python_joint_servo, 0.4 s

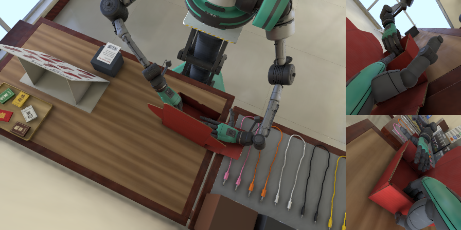R joints 67 42 -80 103 76 -44 -29, 472 -12 43, 17 4 -98, 14 99 7, 28, tips 15 28 123, 21 71 125, 4 71 125, -13 73 121, -28 70 109. L joints 30 35 -16 71 103 -86 -90, 484 210 6, 1 -46 -89, -4 89 -46, 93, tips 117 -42 41, 28 -146 94, 4 -153 102, -17 -144 98, -38 -127 80. Torso joints 243. Base. Camera 822 120 975, -32 -11 -94, -42 91 3
right.servo_j([1.174, 0.736, -1.388, 1.806, 1.333, -0.776, -0.514])
right.gripper.move(0.028)
right.move_thumb(0.015, 0.028, 0.123)
right.move_index(0.021, 0.071, 0.125)
right.move_middle(0.004, 0.071, 0.125)
right.move_ring(-0.013, 0.073, 0.121)
right.move_little(-0.028, 0.070, 0.109)
left.servo_j([0.521, 0.616, -0.285, 1.237, 1.793, -1.498, -1.567])
left.gripper.move(0.093)
left.move_thumb(0.117, -0.042, 0.041)
left.move_index(0.028, -0.146, 0.094)
left.move_middle(0.004, -0.153, 0.102)
left.move_ring(-0.017, -0.144, 0.098)
left.move_little(-0.038, -0.127, 0.080)
torso.move(0.243)
base.move(0.000, 0.000, 0.000)

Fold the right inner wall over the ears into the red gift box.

right.servo_j([1.187, 0.701, -1.414, 1.778, 1.283, -0.825, -0.479])
right.gripper.move(0.007)
right.move_thumb(0.016, 0.037, 0.122)
right.move_index(0.021, 0.064, 0.124)
right.move_middle(0.004, 0.067, 0.124)
right.move_ring(-0.013, 0.072, 0.121)
right.move_little(-0.028, 0.068, 0.109)
left.servo_j([0.521, 0.612, -0.290, 1.231, 1.788, -1.497, -1.572])
left.gripper.move(0.094)
left.move_index(0.027, -0.149, 0.089)
left.move_little(-0.042, -0.122, 0.086)
